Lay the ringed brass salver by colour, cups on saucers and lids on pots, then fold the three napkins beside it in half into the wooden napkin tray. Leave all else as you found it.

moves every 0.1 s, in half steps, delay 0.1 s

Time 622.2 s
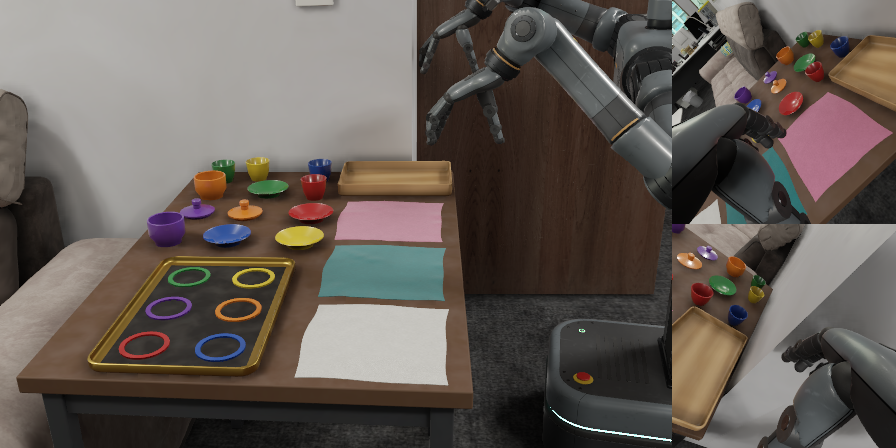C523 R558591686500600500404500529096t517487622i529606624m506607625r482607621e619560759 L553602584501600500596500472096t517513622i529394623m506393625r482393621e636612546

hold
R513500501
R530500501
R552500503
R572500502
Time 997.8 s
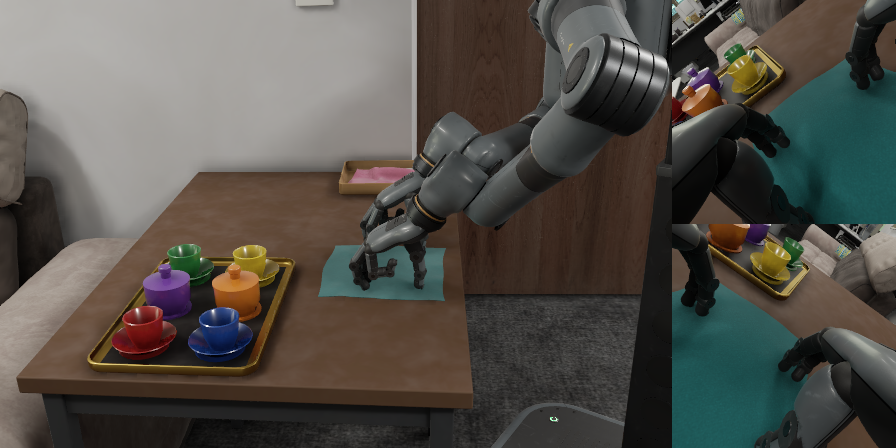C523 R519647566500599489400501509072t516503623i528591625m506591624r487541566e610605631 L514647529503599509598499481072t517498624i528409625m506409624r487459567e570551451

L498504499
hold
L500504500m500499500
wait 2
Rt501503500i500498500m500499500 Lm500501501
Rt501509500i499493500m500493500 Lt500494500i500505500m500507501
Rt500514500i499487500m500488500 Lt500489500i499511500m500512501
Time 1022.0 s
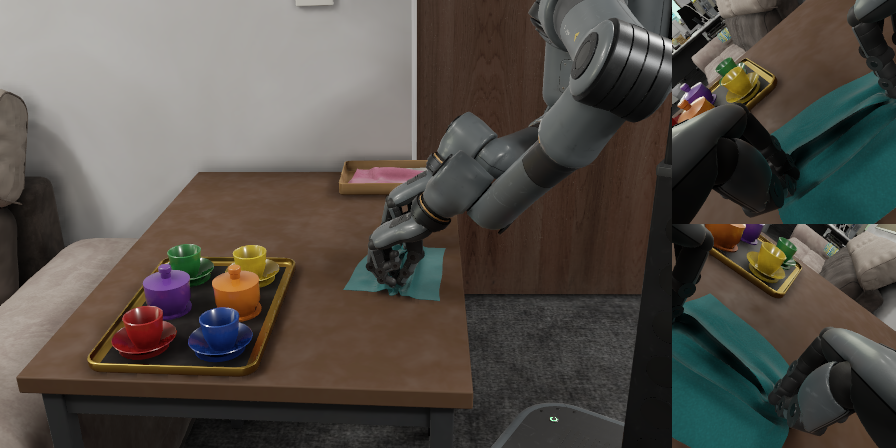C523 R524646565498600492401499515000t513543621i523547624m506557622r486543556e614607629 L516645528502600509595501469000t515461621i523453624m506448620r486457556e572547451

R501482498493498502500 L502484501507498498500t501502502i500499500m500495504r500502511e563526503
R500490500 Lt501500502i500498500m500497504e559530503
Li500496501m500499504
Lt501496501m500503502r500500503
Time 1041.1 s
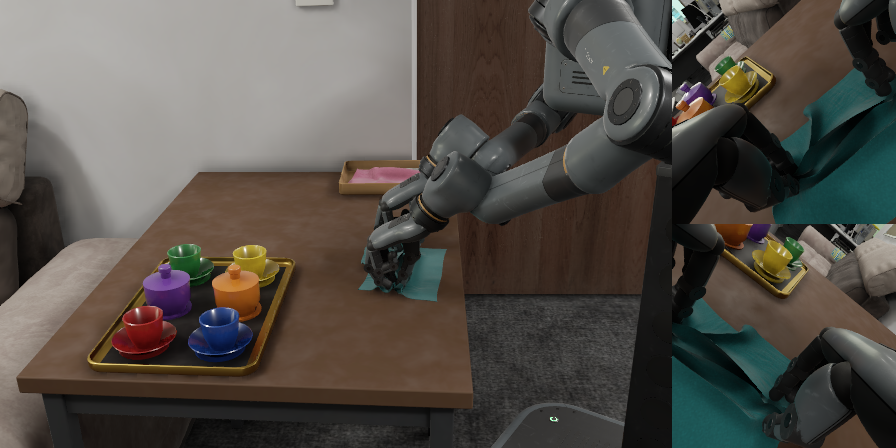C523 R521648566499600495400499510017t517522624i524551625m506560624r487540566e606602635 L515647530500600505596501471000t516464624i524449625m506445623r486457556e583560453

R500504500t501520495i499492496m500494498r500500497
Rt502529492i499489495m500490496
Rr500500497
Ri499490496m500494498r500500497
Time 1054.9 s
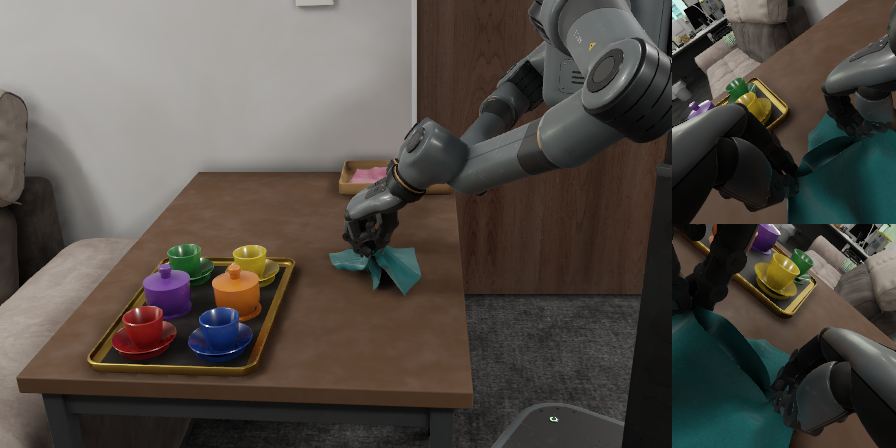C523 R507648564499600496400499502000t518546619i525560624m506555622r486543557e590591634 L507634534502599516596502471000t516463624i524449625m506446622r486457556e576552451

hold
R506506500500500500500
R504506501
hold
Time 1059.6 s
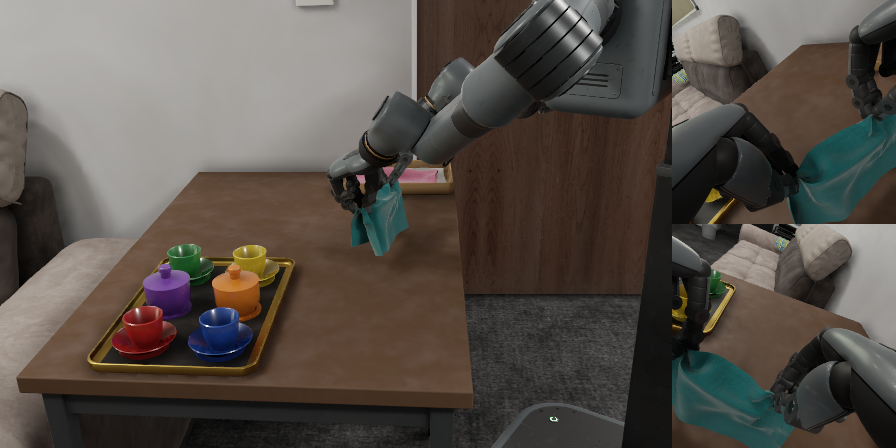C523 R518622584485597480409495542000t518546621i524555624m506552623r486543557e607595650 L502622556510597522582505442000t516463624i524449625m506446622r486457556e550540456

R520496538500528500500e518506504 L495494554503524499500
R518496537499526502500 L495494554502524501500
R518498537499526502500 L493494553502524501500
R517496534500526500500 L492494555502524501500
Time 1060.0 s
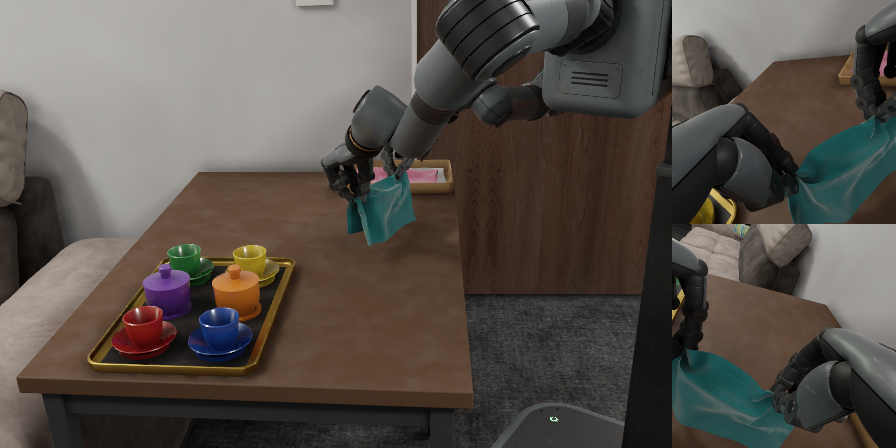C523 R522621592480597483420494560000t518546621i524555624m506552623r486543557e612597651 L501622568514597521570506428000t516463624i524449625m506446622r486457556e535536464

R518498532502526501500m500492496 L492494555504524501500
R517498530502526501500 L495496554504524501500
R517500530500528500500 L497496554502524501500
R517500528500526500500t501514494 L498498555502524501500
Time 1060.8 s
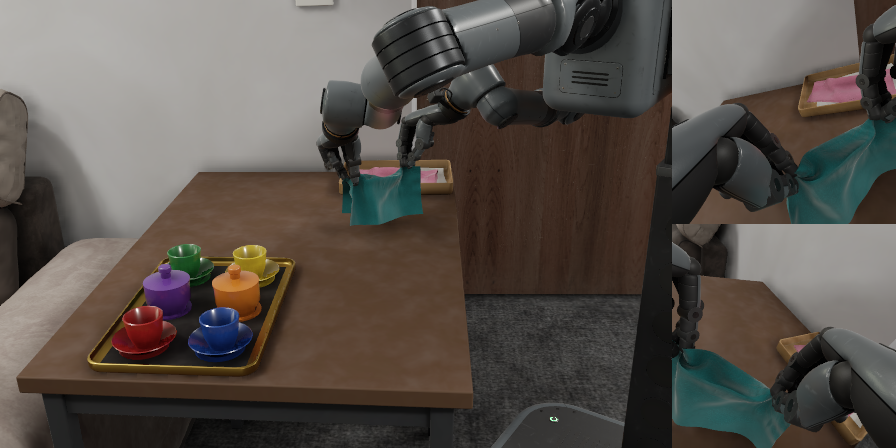C523 R529621606473596493450492586000t518546621i524555624m506552623r486543557e617601648 L499621591521596517538508408000t516463624i524449625m506446622r486457556e518545479

R514502525502526501500 L503500555502526501500
R512502524500526500500 L504500553502524501500
R510502523501526498500 L504500553502524501500
R510502523503526499500 L504502553502526501500
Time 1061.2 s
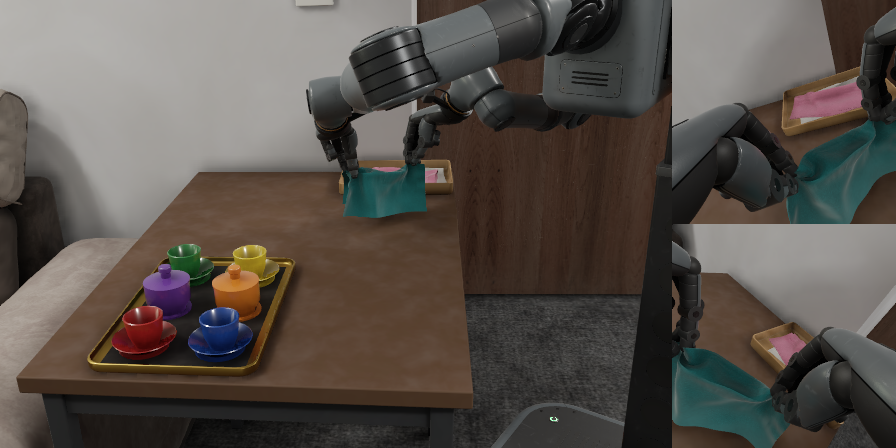C523 R532621611472596499468491594000t518546621i524555624m506552623r486543557e618603645 L500621603524596514519509402000t516462624i524449625m506446622r486457556e512551489

R510502525502524501500e518524453 L503500555502526501500
R510504525502524501500e530536426 L505500555502526501500
R510504523502526501500e524530426 L506500552502524501500
R508502518503520499500e512516445 L506500541499518502500
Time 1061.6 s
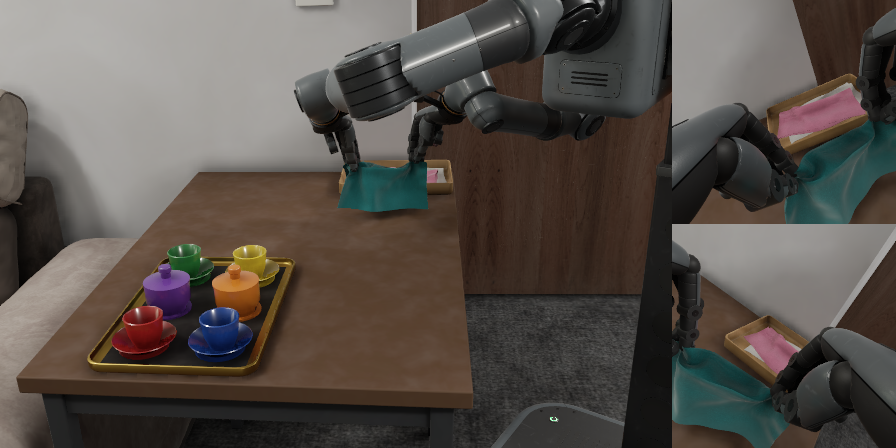C523 R534622618473596506489490599000t518546621i524555624m506552623r486543557e623609631 L501622616527596509497510401000t516462624i524449625m506446622r486457556e506559504

R504502512501512498500e506508466 L503500527499512502500
R502500505500506500500 L501500513
hold
R501500498
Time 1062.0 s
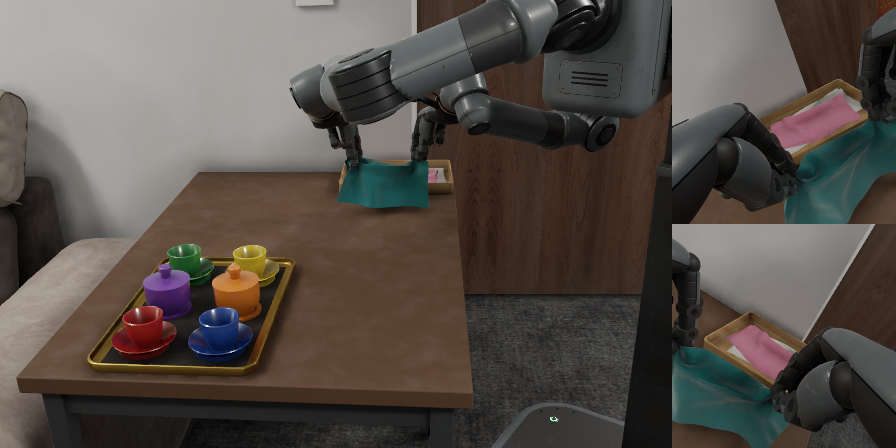C523 R535622620474596509497490599000t518546621i524555624m506552623r486543557e624610627 L502622621526596507489510401000t516462624i524449625m506446622r486457556e505561509

hold
hold
hold
hold
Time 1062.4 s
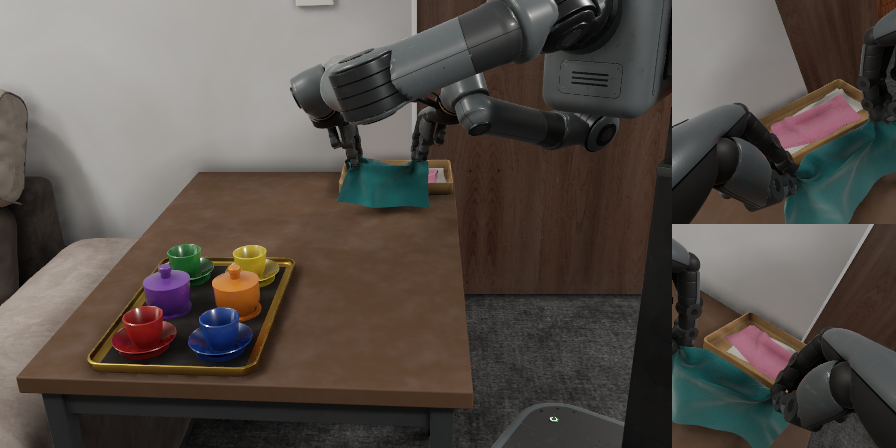C523 R535622620474596509497490599000t518546621i524555624m506552623r486543557e624610627 L502622621526596507489510401000t516462624i524449625m506446622r486457556e505561509

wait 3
R502502507500502500500 L502502507500502500500
R503506514 L504506517
R506512524500504500500 L510510530501504498500
R509514533500506500500 L511514538500506500500
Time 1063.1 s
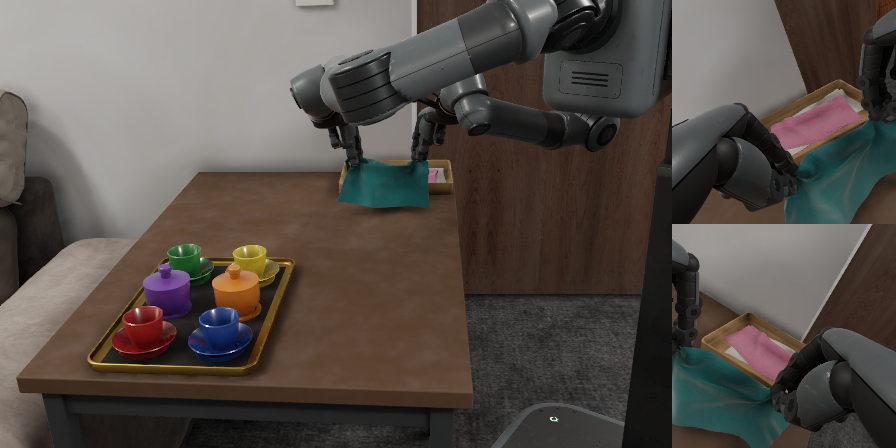C523 R535623621474596509498490599000t518546621i524555624m506552623r486543557e624610627 L502622623527596507489510401000t516462624i524449625m506446622r486457556e505561511

R509516538500506500500 L512516543500506500500
R509516538500504500500 L512516543500506500500
R511514538500504500500 L512514543
R509510538500504500500 L509512544500502500500
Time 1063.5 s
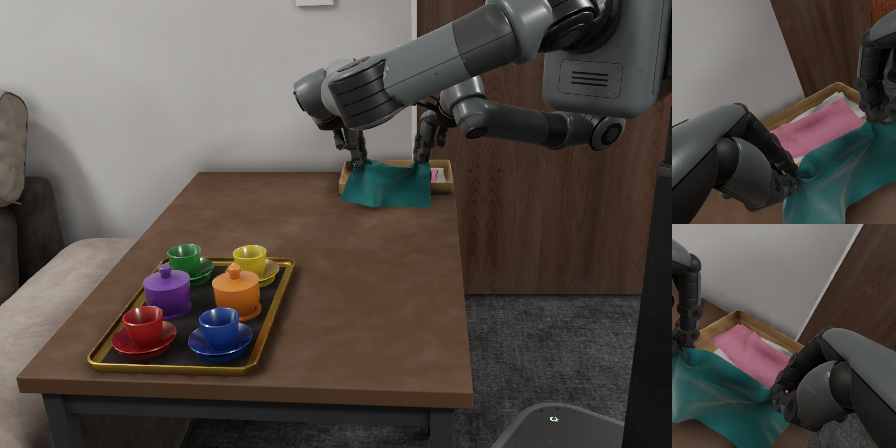C523 R537626629474596510502490599000t518546621i524555624m506552623r486543557e628611630 L505626632528596506484510402000t516462624i524449625m506446622r486457556e505565520

R509510540 L510510542500502500500
R508508541499502502500 L509508544499502502500e502502546
R509508544e524502498 L508508546e502500546
R509508544e523504496 L508506546
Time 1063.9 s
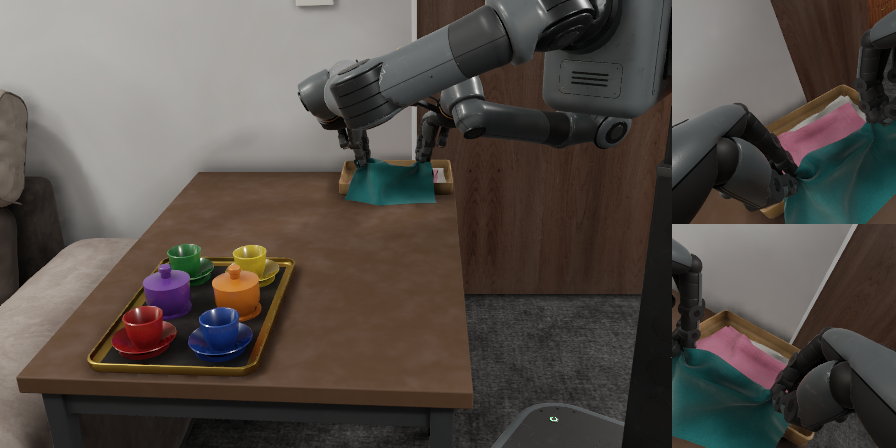C523 R539628638474596510504490599000t518546621i524555624m506552623r486543557e632610633 L507628641528596505482510402000t516462624i524449625m506446622r486457556e505567530

R509508544 L509506544500500500500
R508506546500500500500 L507506543
R506510545498500499500 L507510543497500501500
R507512543 L505512544
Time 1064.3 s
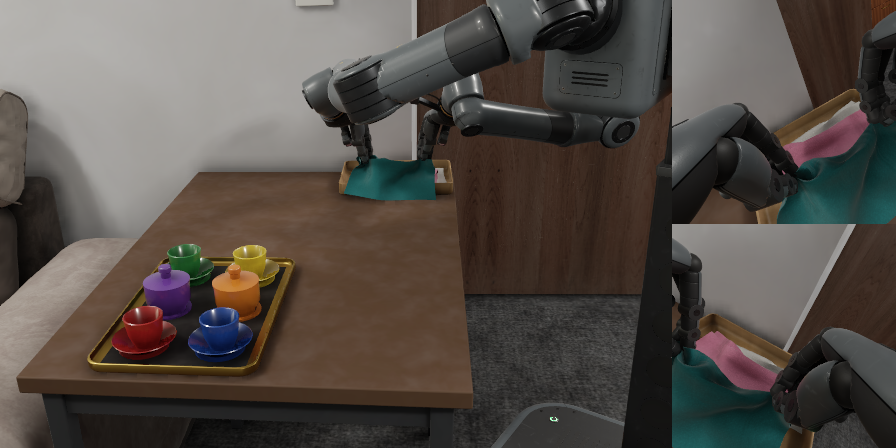C523 R541630648474596510504491599000t518546621i524555624m506552623r486543557e637611634 L509630651528596504482509402000t516462624i524449625m506446622r486457556e507569540

R508514541497500501500 L505516543
R508518541 L505518543497500501500
R506520541497500501500 L504520540
R507524539 L502524539497498501500
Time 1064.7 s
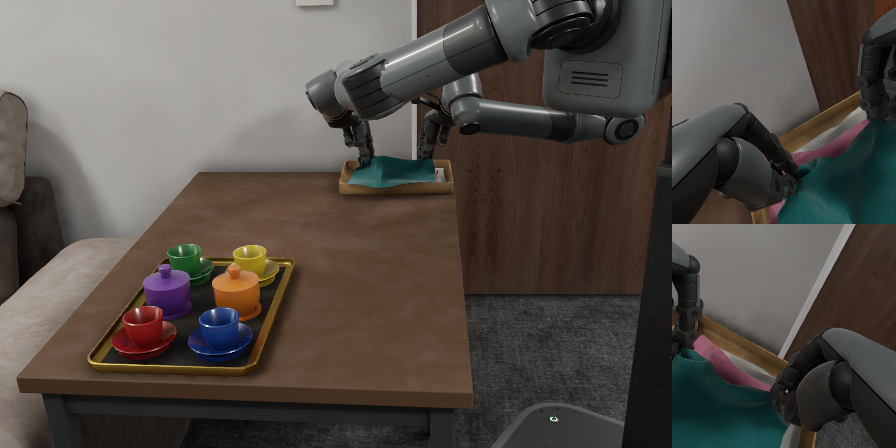C523 R542633657474596508504493600000t518546621i524555624m506552623r486543557e641610636 L510633661527596502482507402000t516462624i524449625m506446622r486457556e510570552

R507526537498500499500e515494516 L498526538497498501500
R507526533497500501500e513494516 L500528534497500501500
R505522526497500501500 L501522526
R504516517 L502514518
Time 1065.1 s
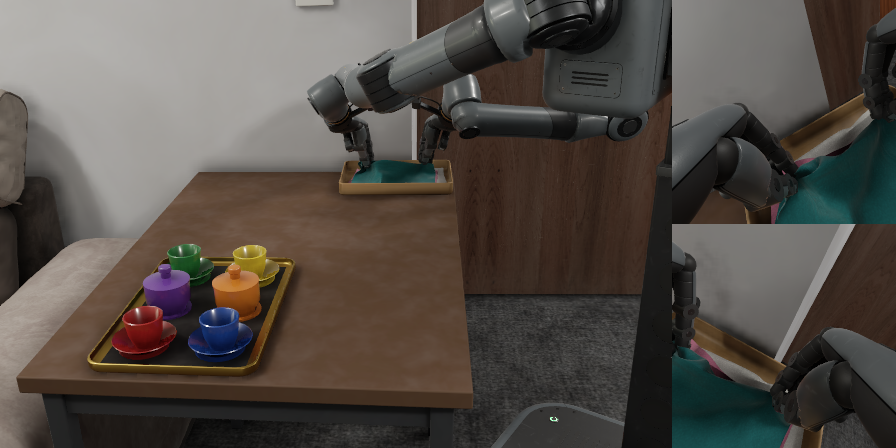C523 R543639665474596506504495600000t518546621i524555624m506552623r486543557e644609640 L510639669527596500482505402000t516462624i524449625m506446622r486457556e517570564

R503506508
hold
L498500499
hold
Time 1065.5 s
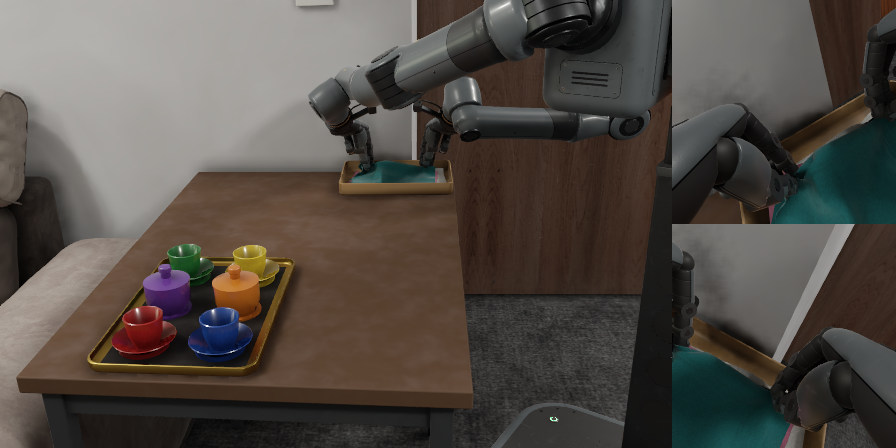C523 R544641667474596506504495600000t518546621i524555624m506552623r486543557e645609640 L510641671527596500482505402000t516462624i524449625m506446622r486457556e520570568

hold
hold
R498492495 L500490496
R496480488 L500480489
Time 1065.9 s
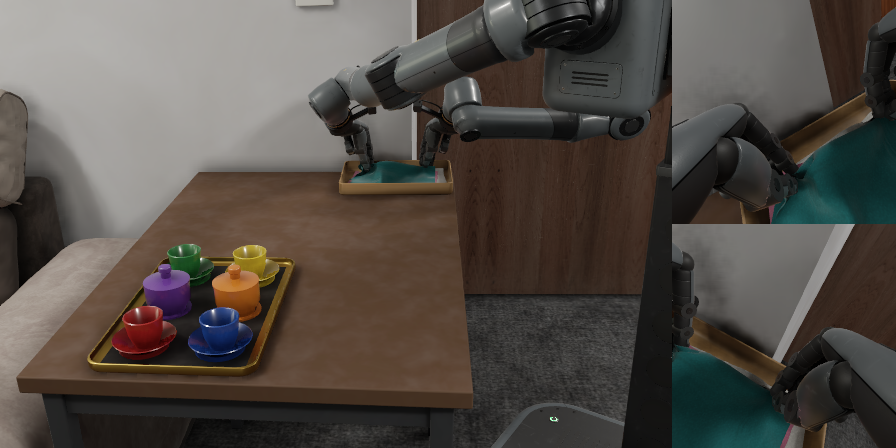C523 R544641667474596506504495600000t518546621i524555624m506552623r486543557e645609640 L510641671526596500482505402000t516462624i524449625m506446622r486457556e520570568

R494466481503500499500 L501468479503500499500
R493458474504500500500 L500458472504500500500
R493454467504500500500 L499454468e462484447
R492456465 L498454465503500499500
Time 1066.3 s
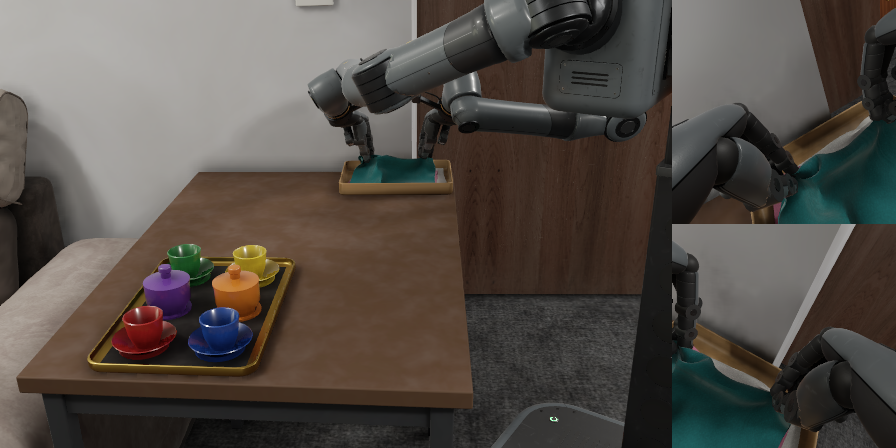C523 R543633663474596508504493600000t518546621i524555624m506552623r486543557e642609639 L510633666526596502482507402000t516462624i524449625m506446622r486457556e514570559

R493458463 L497458463
R493462463501500498500 L495462462
R492464459e474500496 L495464457501500498500
R491470456503498499500 L494470455
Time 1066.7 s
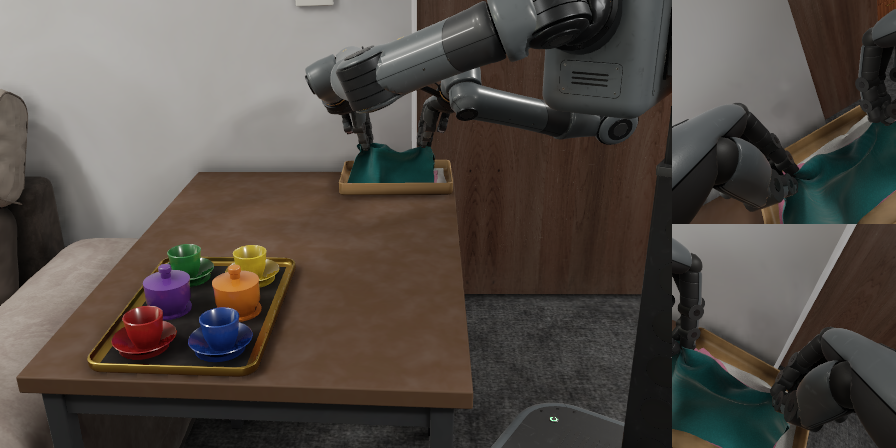C523 R541624655475596509504492600000t518546621i524555624m506552623r486543557e637610637 L509624658527596503483508402000t516462624i524449625m506446622r486457556e507566548

R492476454 L492476452500498500500
R492480452500498500500 L491478450500496500500
R493482450500496500500 L493482446501496498500
R493484450500494500500 L493484444503496499500
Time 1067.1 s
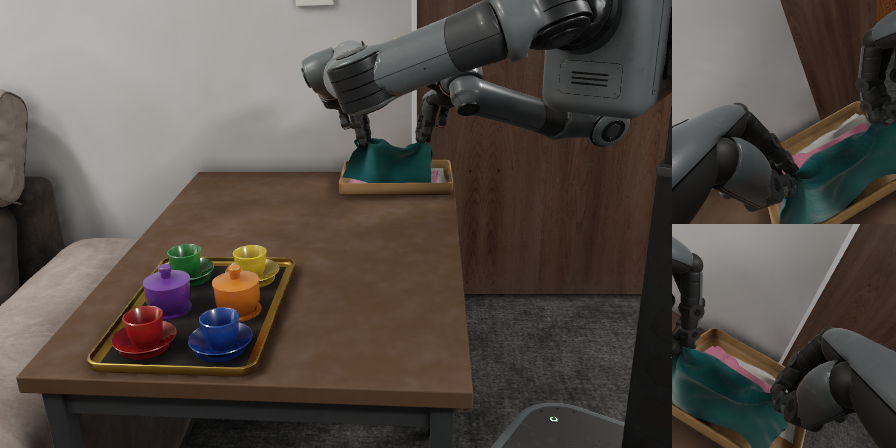C523 R539619644475596509502491600000t518546621i524555624m506552623r486543557e632610635 L507619647527596505485509402000t516462624i524449625m506446622r486457556e504564536

R492488454500492500500 L493490444500494500500e493484440
R493492457500488500500 L493492444500490500500e495480438
R494496459500486500500 L493496444498486499500
R496498460498484499500 L494496442498484499500
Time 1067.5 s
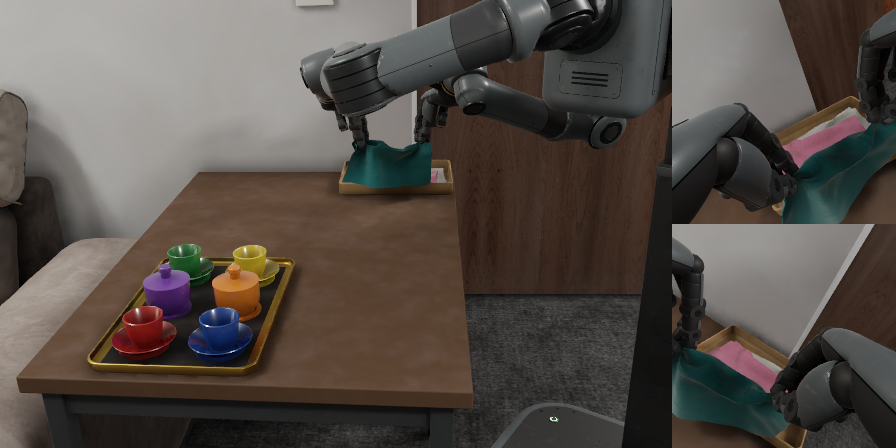C523 R538617634474596508495490599000t518546621i524555624m506552623r486543557e629610632 L506617635526596507491510401000t516462624i524449625m506446622r486457556e503561522

R495500462498482499500 L497500441498484499500
R494500464497482501500 L497502441498482499500
R493502463497482501500e500500504 L497500441498482499500
R493500463498482499500 L497500441498482499500
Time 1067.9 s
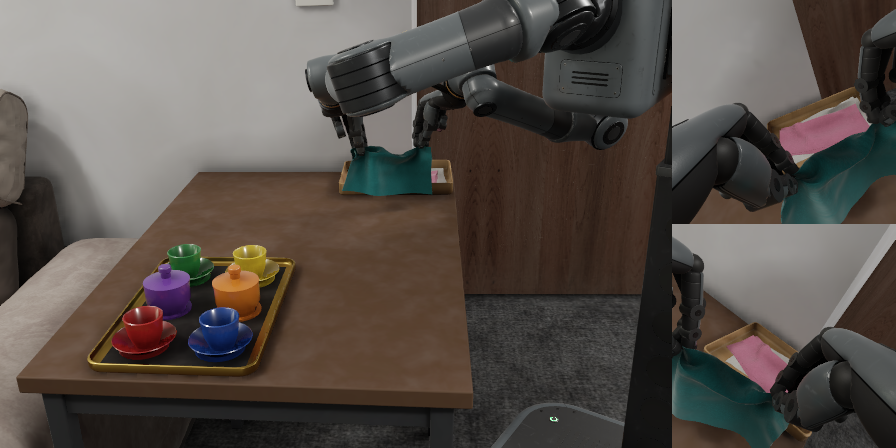C523 R537617626473596503482492598000t518546621i524555624m506552623r486543557e629611631 L505617622525596509505508400000t515462623i524449625m506446622r486457556e504557507

R493500463498480499500 L497502441498482499500
R493500463498480499500 L499502442498482499500
R493502461498482499500 L499500442498482499500
R493500461496482500500 L499500442496482500500
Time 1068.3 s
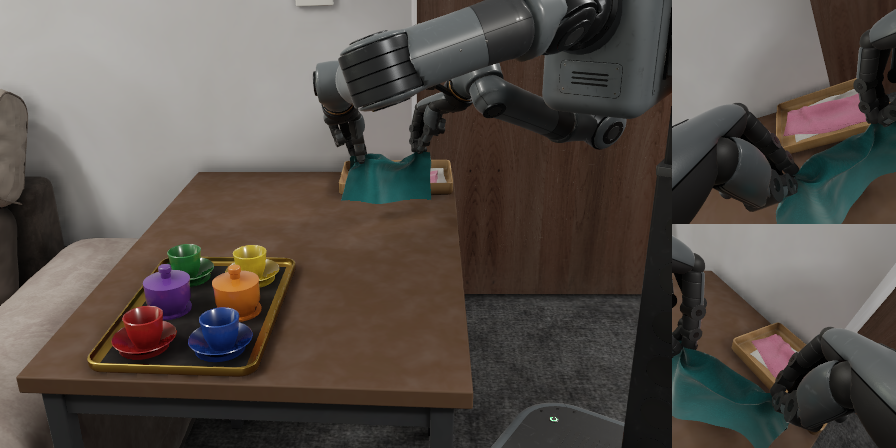C523 R535617617474596498468493594000t518546621i524555624m506552623r486543557e629610631 L504617609524596512519507402000t515462623i524449625m506446622r486457556e509553494

R491500462496482500500 L499502442496482499500
R491500462498482499500 L499502442498482499500
R491502462498482499500e490496505 L499502442498482499500
R489504462498482499500 L499504442498484499500
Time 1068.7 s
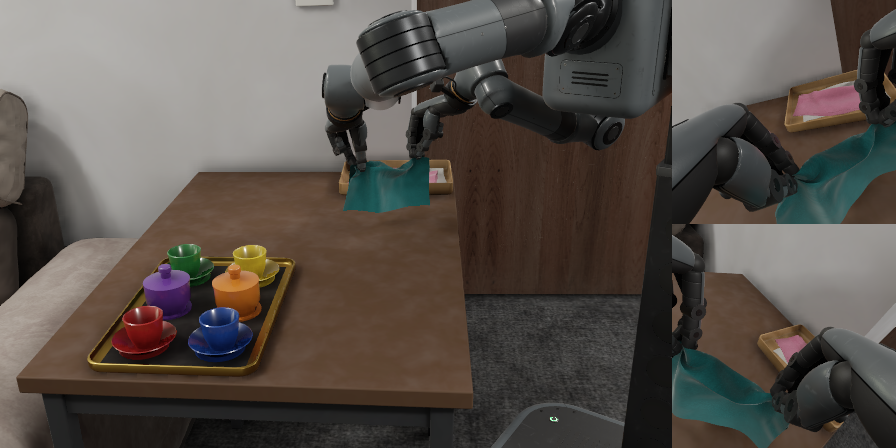C523 R533617608475597493455495589000t518546621i524555624m506552623r486543557e628611630 L504617596522597513533505406000t515462623i524449625m506446622r486457556e515545483

R489506462498482499500 L498506444498484499500
R489508462498482499500 L498510444496484499500
R489510462498484499500 L498510444496484499500
R487510461496484499500 L498512444498484499500
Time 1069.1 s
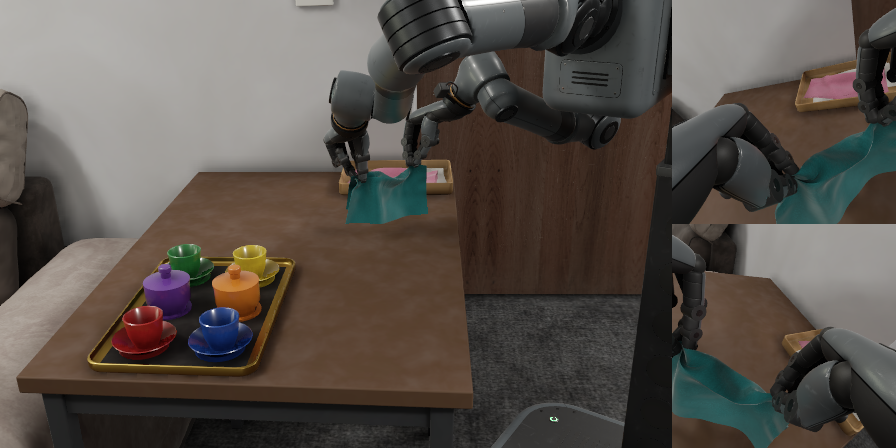C523 R531619600477597488443496582000t518546621i524555624m506552623r486543557e625610630 L503618583521597514544503410000t515462623i524449625m506446622r486457556e521536475

R487510461496484499500 L500512444498484499500
R488510463498484499500 L499510446498484499500
R490508470498488499500 L498508459499488497500
R494506481498492499500 L499506474499492497500
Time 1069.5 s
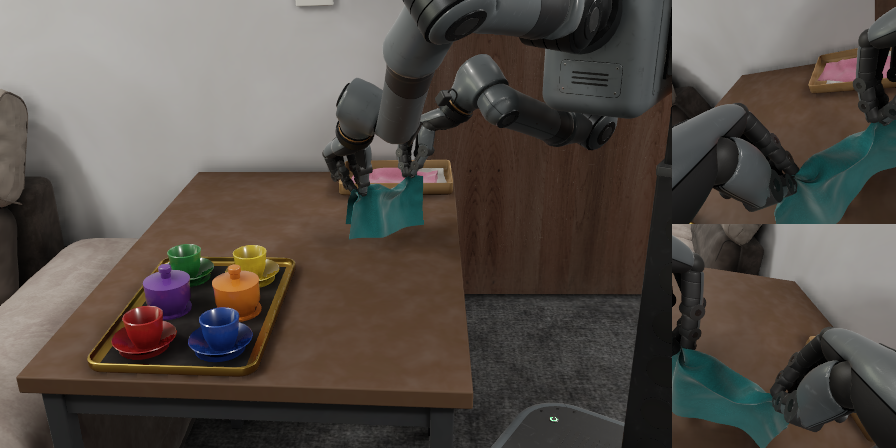C523 R528621591480597484434498575000t518546621i524555624m506552623r486543557e623610628 L503621571520597516555502417000t515462623i524449625m506446622r486457556e527527472

L501504487
R501500498
hold
R500500500
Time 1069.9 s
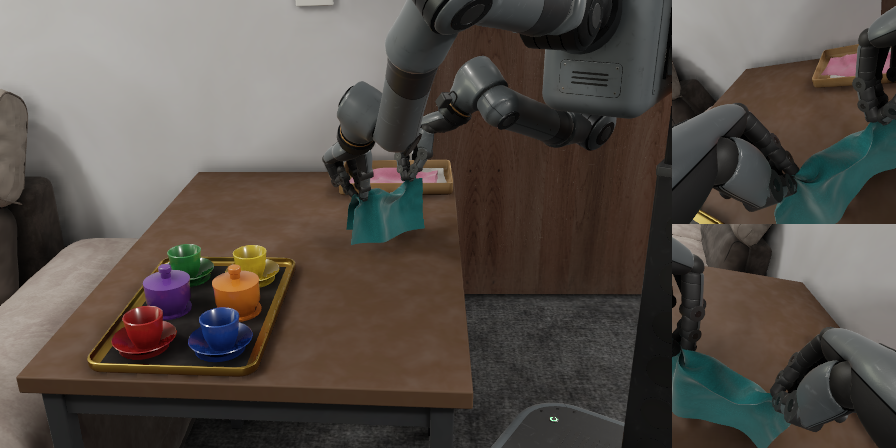C523 R528622589480597483432499574000t518546621i524555624m506552623r486543557e623610628 L503621569520597516557501418000t515462623i524449625m506446622r486457556e528524471

hold
hold
hold
hold
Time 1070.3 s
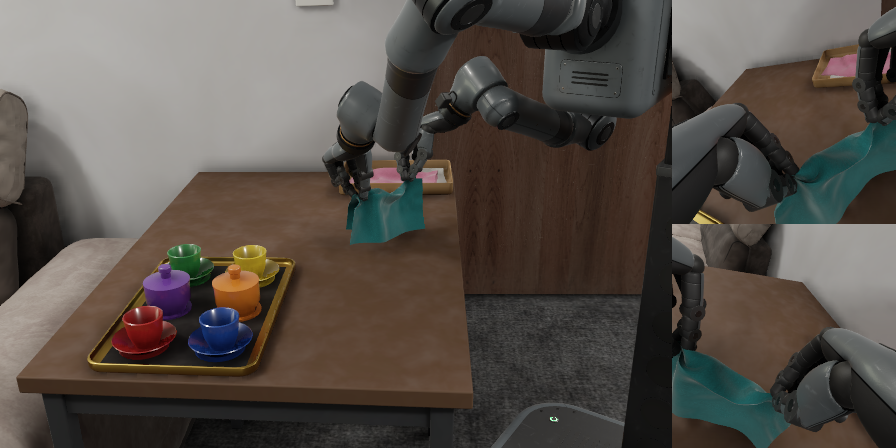C523 R528622589480597483432499574000t518546621i524555624m506552623r486543557e623610627 L503621569520597516557501418000t515462623i524449625m506446622r486457556e528524471

R499504504 L497504503
R495510509502500501500 L493510508499500502500
R490520515503500499500 L487520512
R484524520e496496516 L483526517499500502500
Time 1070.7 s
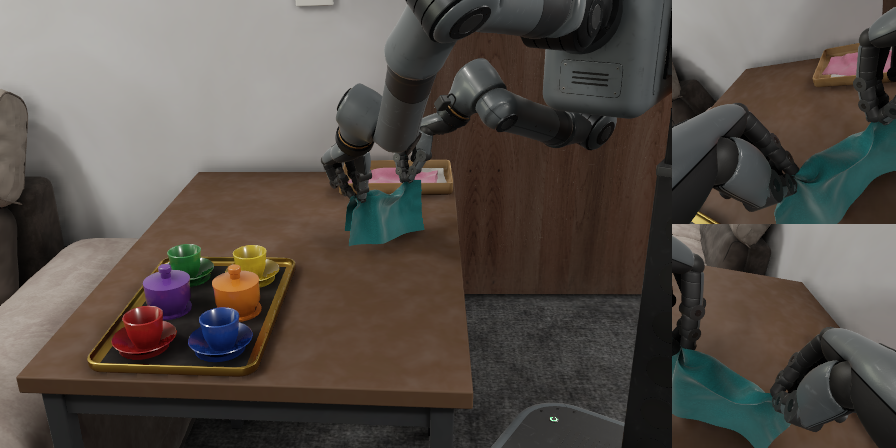C523 R527623590480597484432498574000t518546621i524555624m506552623r486543557e623610628 L502623570520597516557502418000t515462623i524449625m506446622r486457556e528526471

R481526523501500498500 L481526523
R480524525501498498500 L478524524497500501500
R482522525501498498500 L481524523497500503500
R483522523501500498500t502514493 L481522523497500503500
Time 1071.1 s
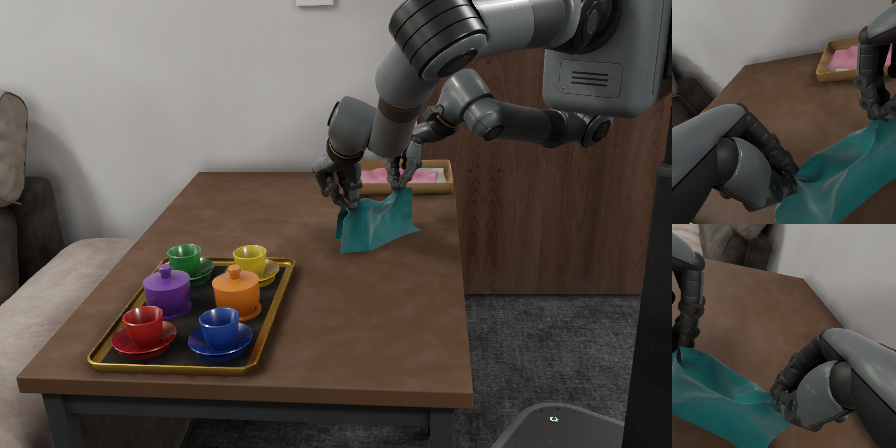C523 R523629596482597484432499573000t518546621i524555624m506552623r486543557e622609631 L497629575519597514557501418000t515462623i524449625m506446622r486457556e525537472

R487524517501502496500 L485522516496500500500
R492524510500500496500 L491524507496500500500
R503528499500500494500 L499528497495498502500
R510532491500500494500 L508530490493500502500
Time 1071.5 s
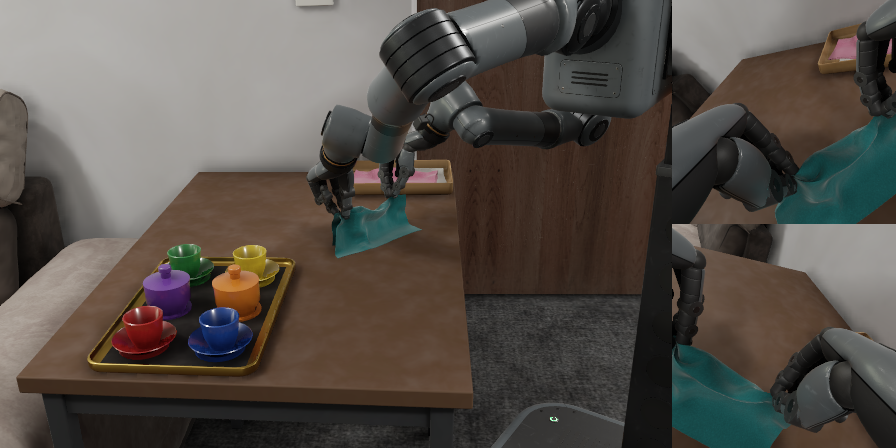C523 R521634599485598485432501573000t518546621i524555624m506552623r486543557e621609632 L495634577518598511557499418000t515462623i524449625m506446622r486457556e522545475

R513530483500500494500 L513530483493500502500
R515528482500500494500 L513530482495500502500
R516528480500500494500 L517528479495500502500
R517526479498500495500 L516524480493500502500
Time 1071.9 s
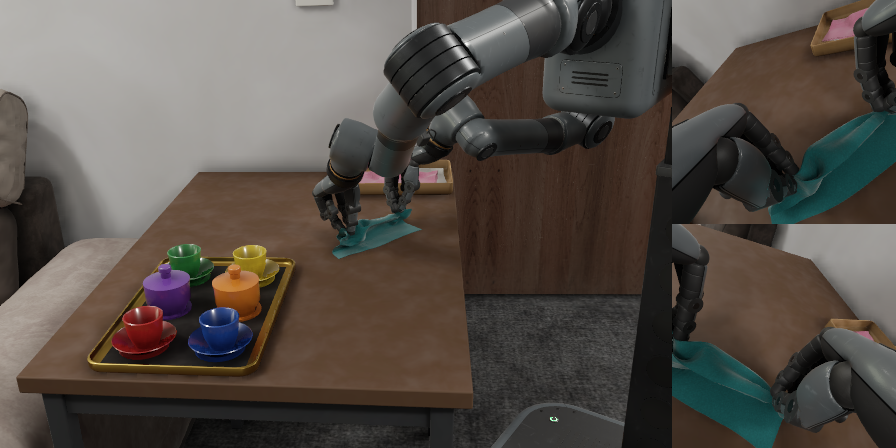C523 R524641595490598485432504573000t518546621i524555624m506552623r486543557e622609630 L497641574517598506557496418000t515462623i524449625m506446622r486457556e523549474

R513520483500500496500e503502499 L513520483
R508512490i499489496 L509514488
R504506495499500497500 L504506495498500499500
hold
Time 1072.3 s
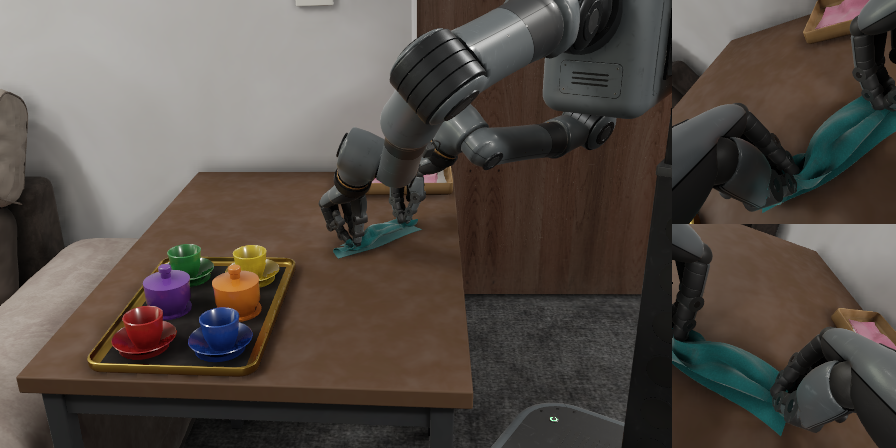C523 R526645592493599485432506573000t518546621i524555624m506552623r486543557e623610629 L500645570516599504557494418000t515461623i524449625m506447622r486457556e525551473

hold
hold
R502498501 Li499516494
Rt501508496i500494497m500497497r500500501 L502502501t504484493i499509496m500500499r500500502
Rt500491501i501506499m500509500r500499505 Lt502501499i501493500m500490502r500501505
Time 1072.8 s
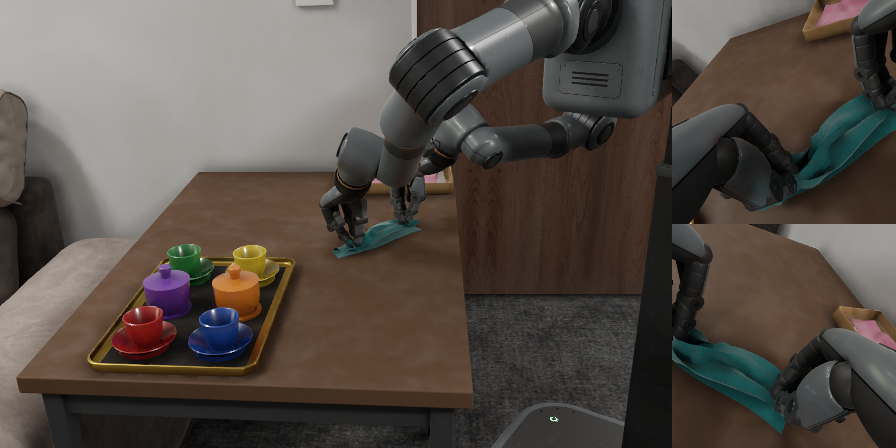C523 R527645592493599484432507573000t518546621i524555624m506552623r486543557e623610628 L500645570517599503557493418000t515461623i524449625m506447622r486457556e524551473

Rt499477503i502517500m500520501r500498507 L499500502t502516500i502482501m500481503r500502509
R500500500499500497500t499474503i501514500m500521502r500499506 L499500502498500499500t502520501i502480500m500480503r500502508
R500498500497500497500i501514501r500499505 L499500502496500499500t501519501i502483499m500485501
R497498501497500497500r500499504 L499498502496500499500t500509500i501491499m500494500
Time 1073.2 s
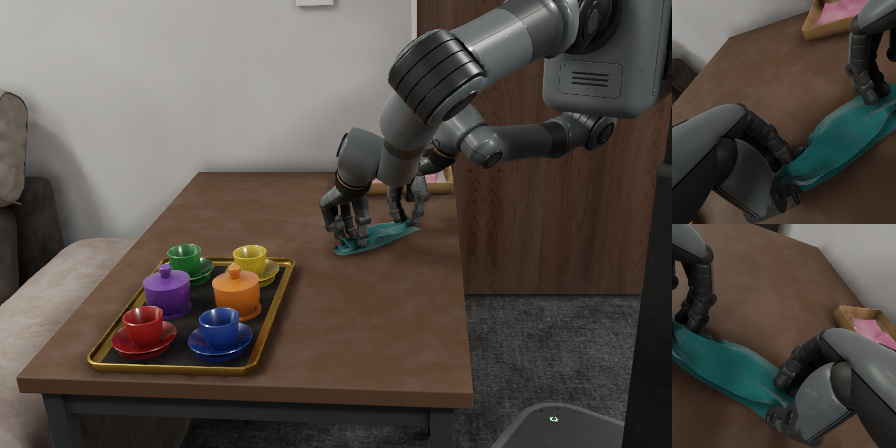C523 R527645592494599484432508573028t517525623i526569624m506570624r487541564e623610628 L500645571517598502557492418028t517475623i525432625m506429625r487460565e524551473

R499498502497500497500 L499496502496500499500t500503500m500499500r500500501
R499498502497500497500r500500501 L500498500496500499500
R500498500498500495500 L500498500494500498500
L499498502
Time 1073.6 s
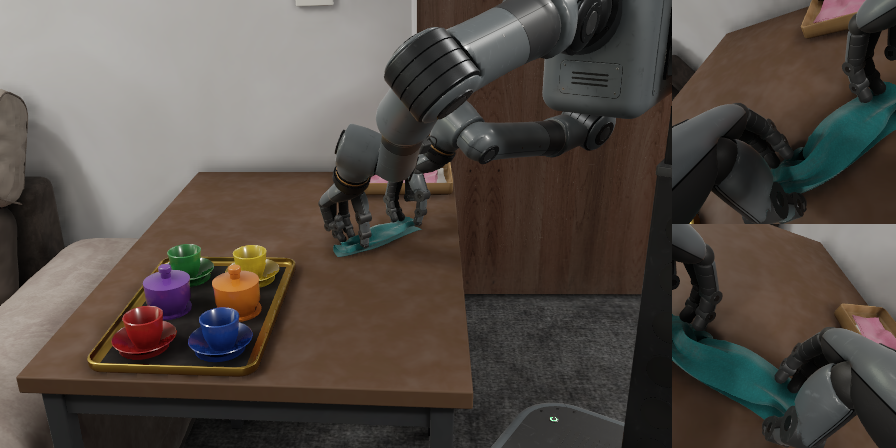C523 R526644592497598482433512573037t517520623i526574625m506574625r487540567e622610628 L500645571518598499557489418038t517481623i526426625m506426624r487460566e523551474

R497498501499500497500 L499498502496500499500e490492509
Le493494506
hold
hold
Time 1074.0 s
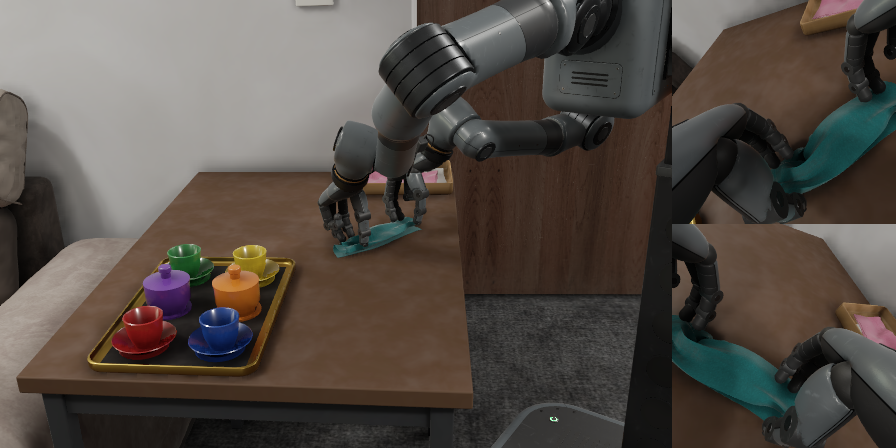C523 R526644592499598481433513573038t517520623i526574625m506574625r487540567e621610627 L500644571519598497557486419038t517481623i526426625m506426624r487460566e522549476

hold
R501498498499498497500 L500498494498500499500
R501496496498498495500 L500496489496500500500
R501496496496500494500 L501494485494500500500
R501498496496500494500 L502496484494502500500
